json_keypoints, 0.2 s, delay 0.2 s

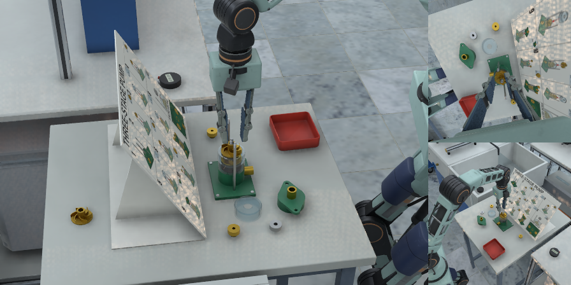R 519 219 150, 0 0 -100, 97 23 0, 29. Base. Camera 462 1404 1059, 7 -78 -62, -100 -8 0
{"arm": {"points": [519.2, 218.1, 270.2, 495.3, 212.9, 150.2, 542.6, 224.2, 150.1]}, "base": [0.0, 0.0, 0.000]}

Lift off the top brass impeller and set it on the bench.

{"arm": {"points": [525.8, 203.3, 239.8, 501.5, 197.9, 120.0, 548.9, 209.0, 119.7]}}
